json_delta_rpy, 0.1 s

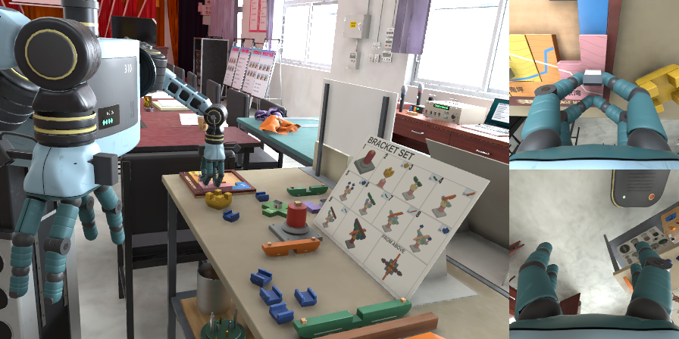R 268 -390 257, 0 0 -100, 0 100 0, 112, tips 19 -66 131, 19 66 131, -19 66 131, -19 -66 131. L 167 522 45, -4 1 -100, 54 -84 -2, 15, tips 19 14 131, 19 -18 131, -19 -6 127, -19 4 127. Base. Camera 535 -786 503, -16 94 -29, 98 19 6

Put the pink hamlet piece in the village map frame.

{"left": {"position": {"x": 0.0, "y": 0.0, "z": -1.1}, "rotation": {"roll": 0.0, "pitch": 0.0, "yaw": 0.4}, "grip": 0.01}}
